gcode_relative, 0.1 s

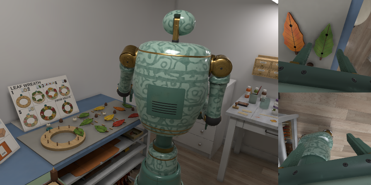R 362 -196 789, 0 0 -100, 0 -100 0, 110. L 476 376 851, -1 0 -100, 90 -43 -1, 65. Base. Camera -1131 -106 1530, 92 22 -33, 25 -97 6

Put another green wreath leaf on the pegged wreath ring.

T2 G91 G1 X-0.3 Y-0.2 Z0.4
